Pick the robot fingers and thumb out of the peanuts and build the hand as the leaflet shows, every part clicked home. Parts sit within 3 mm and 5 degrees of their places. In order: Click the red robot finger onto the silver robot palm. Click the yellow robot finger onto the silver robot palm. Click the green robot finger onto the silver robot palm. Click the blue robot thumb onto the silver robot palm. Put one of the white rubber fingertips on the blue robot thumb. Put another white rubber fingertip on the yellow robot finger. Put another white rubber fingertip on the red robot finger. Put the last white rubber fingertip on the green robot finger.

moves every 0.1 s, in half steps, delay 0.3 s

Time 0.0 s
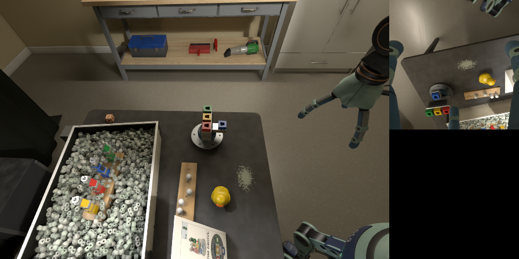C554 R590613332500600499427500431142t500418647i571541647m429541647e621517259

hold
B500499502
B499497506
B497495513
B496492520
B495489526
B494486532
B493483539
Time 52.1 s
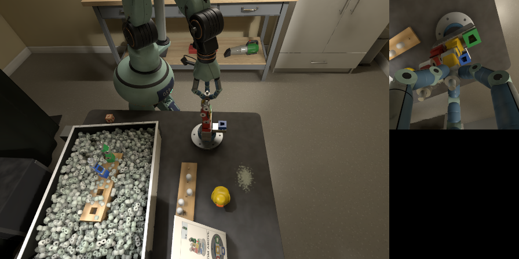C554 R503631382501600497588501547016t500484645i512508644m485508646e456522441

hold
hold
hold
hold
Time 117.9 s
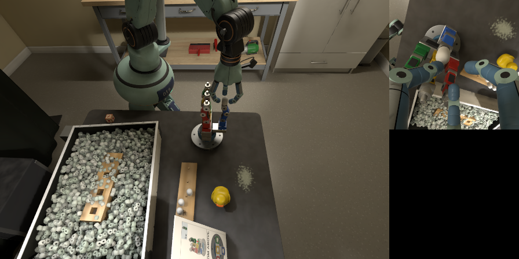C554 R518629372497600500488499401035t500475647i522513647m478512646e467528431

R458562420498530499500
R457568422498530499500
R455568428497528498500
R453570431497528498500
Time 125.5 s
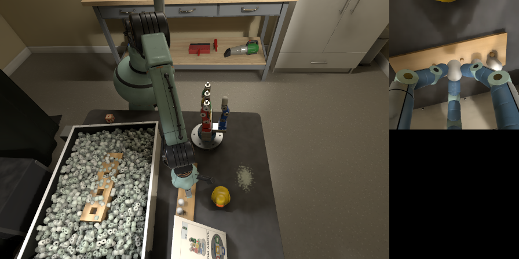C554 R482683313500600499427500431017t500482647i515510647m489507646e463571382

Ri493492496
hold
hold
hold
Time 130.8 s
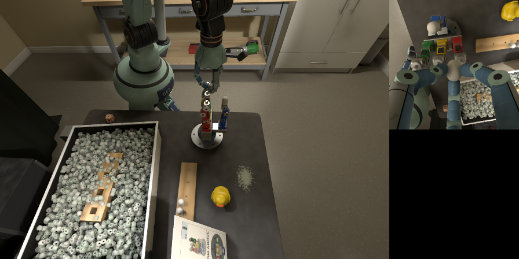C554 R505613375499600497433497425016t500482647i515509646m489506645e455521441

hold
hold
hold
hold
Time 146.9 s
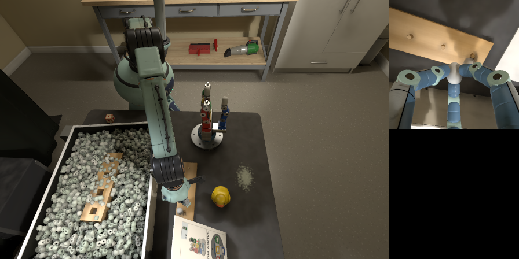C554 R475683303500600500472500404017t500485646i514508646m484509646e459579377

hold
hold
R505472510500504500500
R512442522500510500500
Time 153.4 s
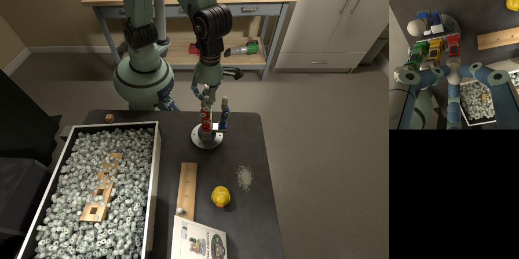C554 R502624370495600501428497431017t500485646i514508646m484509646e460525434

hold
hold
hold
hold
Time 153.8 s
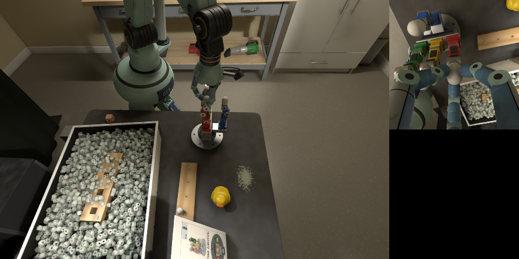C554 R502624370495600501428497431017t500485646i514508646m484509646e460525434

hold
hold
hold
hold
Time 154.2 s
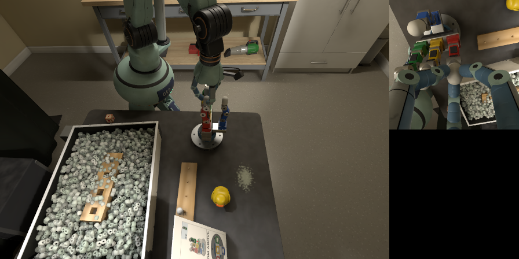C554 R502624370495600501428497431017t500485646i514508646m484509646e460525434

hold
hold
hold
hold
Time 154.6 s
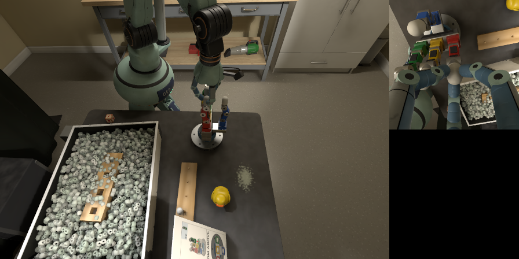C554 R502624370495600501428497431017t500485646i514508646m484509646e460525434

hold
hold
hold
hold
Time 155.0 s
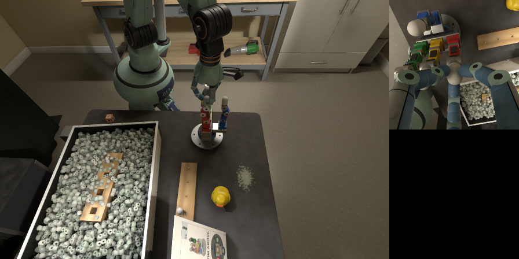C554 R502624370495600501428497431017t500485646i514508646m484509646e460525434

hold
hold
hold
hold
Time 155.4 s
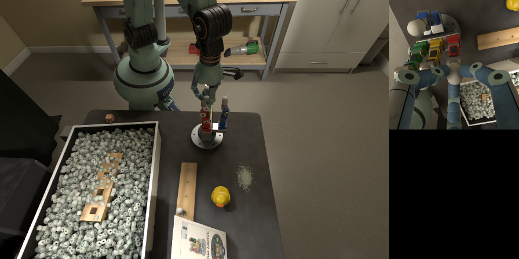C554 R502624370495600501428497431017t500485646i514508646m484509646e460525434

hold
hold
hold
hold
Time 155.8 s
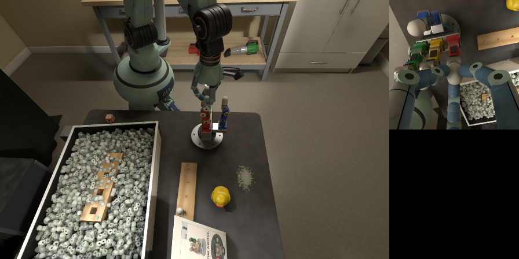C554 R502624370495600501428497431017t500485646i514508646m484509646e460525434

hold
hold
hold
hold
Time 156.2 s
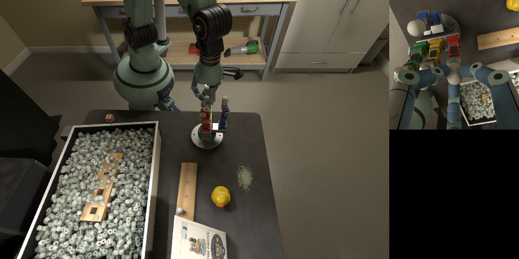C554 R502624370495600501428497431017t500485646i514508646m484509646e460525434

hold
hold
Ri495496498
Rt500502499i497498499m503498499
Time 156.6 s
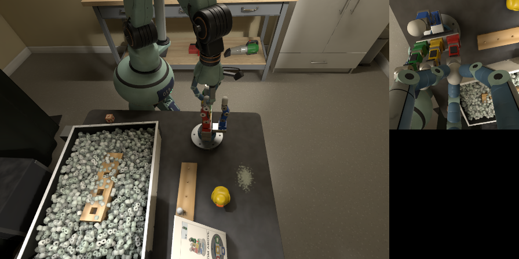C554 R502624370495600501428497431017t500485646i514508646m484509646e460525434

Rt500499500i500501500m499500500
Rt500498500i502501500m498501500
Rt500496500i504502500m496502500
Rt500492500i507504500m494504500
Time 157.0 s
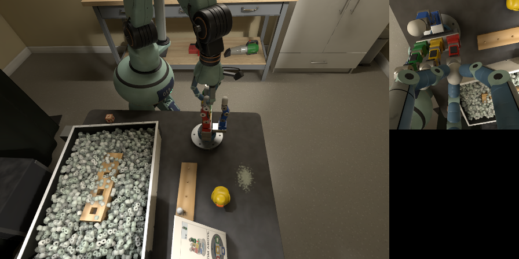C554 R502624370495600501428497431018t500485646i515508646m484509646e460525434

Ri505503500m496503500
hold
Rt500498500
R501482498t500499501i501501501
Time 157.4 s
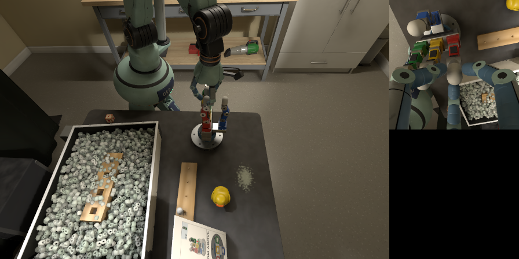C554 R502624370495600501428497431032t500477646i520512646m479512646e460525434

R502454497
R498462473500496500500
R492500436498492499500
R487536414499488497500
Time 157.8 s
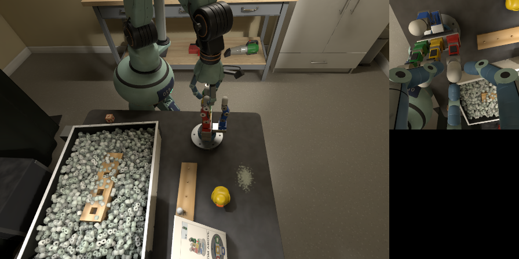C554 R503621369495600501428497431035t500475647i522513646m478513646e459525434

R482554411499486497500
R476564417498486499500
R470568423497488501500
R467570424496486500500
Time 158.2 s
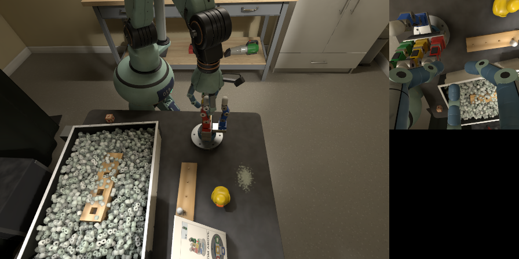C554 R501622355497600500433498426035t500475647i522513647m478513646e461528427

R466568425497486498500
R465570427497486498500
R463570426497486498500
R462570428496486500500
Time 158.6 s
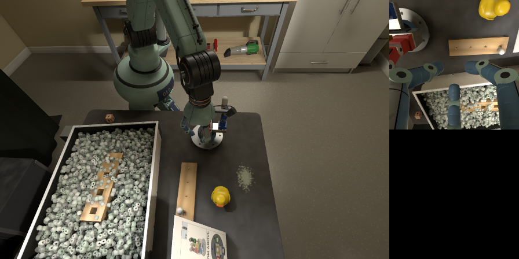C554 R494637338497600499441498419035t500475647i522513647m478513646e464537413

R462570428497486501500
R462568428498488499500
R462568425497488498500
R462568425496486500500
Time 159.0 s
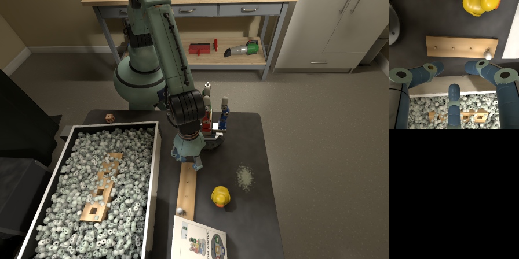C554 R486652322498600498449497414035t500475647i522513647m478513646e463548399

R465566427496486500500
R472564431497488498500
R477562439497492498500
R485556456497494501500
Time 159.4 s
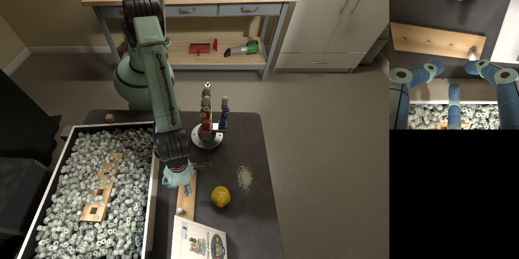C554 R477669304499600497460497409035t500475647i522513647m478513646e460568382

R495544478
R501528491
R501512498
hold
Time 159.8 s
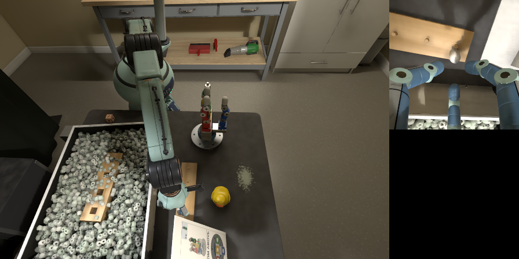C554 R474680295500600496464496407035t500475647i522513647m478513646e458581376

hold
hold
hold
hold
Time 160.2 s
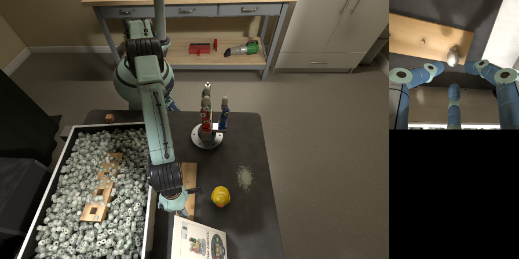C554 R474682294500600495464495407035t500475647i522513647m478513646e458584375

hold
hold
hold
hold
hold
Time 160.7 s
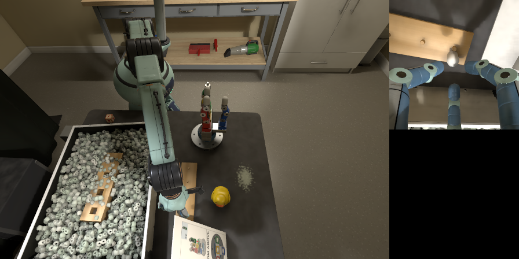C554 R474682294500600495464495407035t500475647i522513647m478513646e458584375

hold
hold
hold
hold
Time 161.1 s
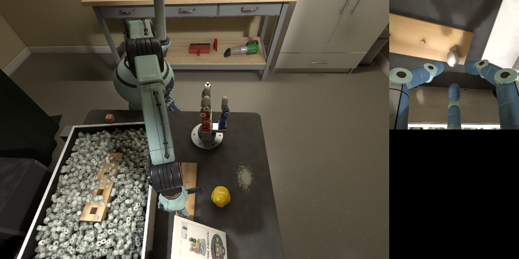C554 R474682294500600495464495407035t500475647i522513647m478513646e458584375

hold
hold
hold
hold
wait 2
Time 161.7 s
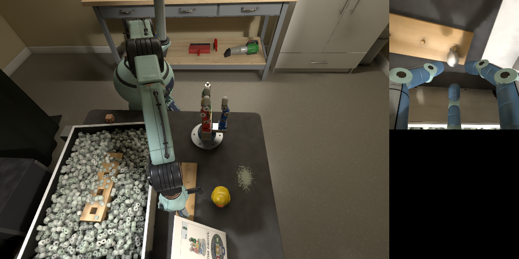C554 R474682294500600495464495407035t500475647i522513647m478513646e458584375

hold
hold
hold
hold
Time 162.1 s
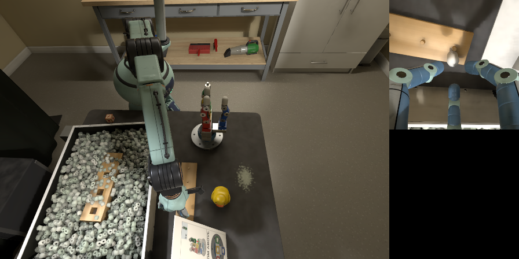C554 R474682294500600495464495407035t500475647i522513647m478513646e458584375

hold
hold
hold
hold
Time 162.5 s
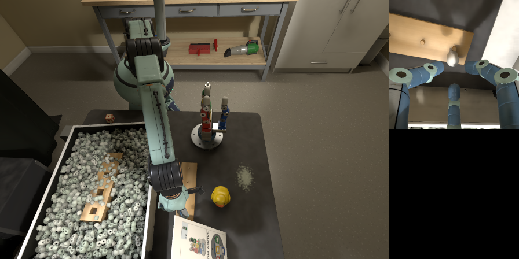C554 R474682294500600495464495407035t500475647i522513647m478513646e458584375

R500520500
R502538501
R502540501
R500532500498500499500
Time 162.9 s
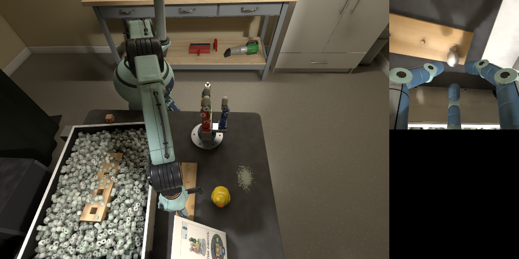C554 R474682294500600495464495407035t500475647i522513647m478513646e458584375

R500528500
R500524500
R500516500
hold
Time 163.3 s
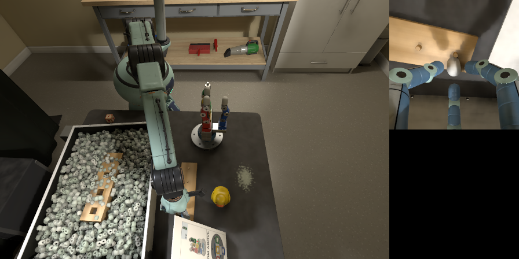C554 R474691294500600495464495407035t500475647i522513647m478513646e458590374

hold
hold
Rt500504500i497498500m502498500
Rt500506500i491494500m509494500
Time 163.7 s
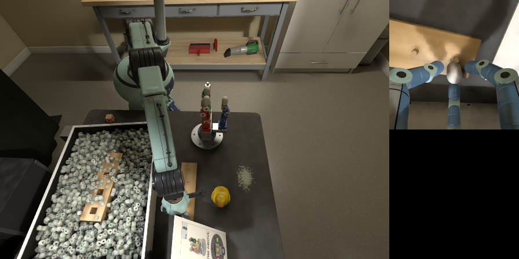C554 R474693294500600495464495407035t500475647i522513647m478513646e458591374

Rt500506500i494496500
Rt500506500i495497500m504498500
Rt500502499i498499499
Rt500503498i494497497m505498497
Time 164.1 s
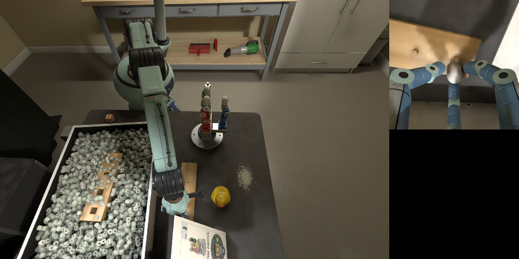C554 R474693294500600495464495407028t500478647i519511647m481511647e458591374

Rt500505497i491495495m509495495
Rt500504498i493496497m506497497
Ri494497497
R500488500
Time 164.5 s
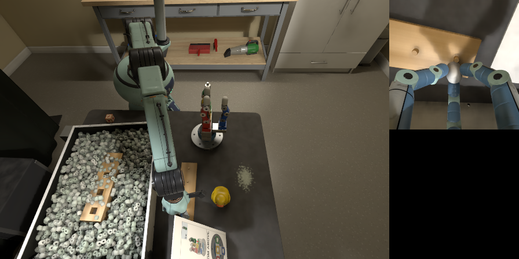C554 R474693294500600495464495407019t500482646i515509647m485508646e458591374

R500472500
R499458502
R499452502
R500462500
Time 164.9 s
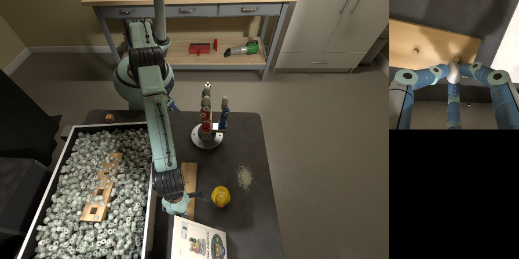C554 R474692294500600495464495407018t500483646i515508646m486508646e458590374

hold
hold
hold
hold
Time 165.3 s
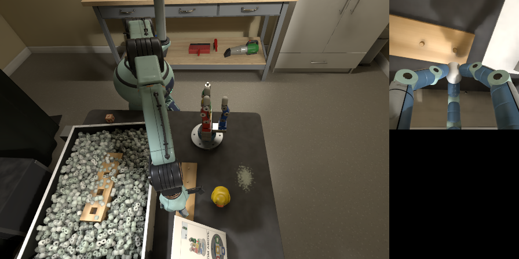C554 R474683295500600494464495407018t500483646i515508646m486508646e458584375

hold
hold
hold
hold
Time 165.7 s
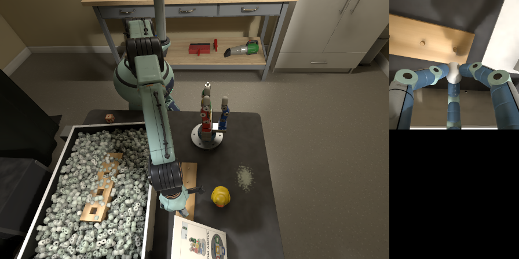C554 R474683295500600495464495407018t500483646i515508646m486508646e458584375

hold
hold
hold
hold
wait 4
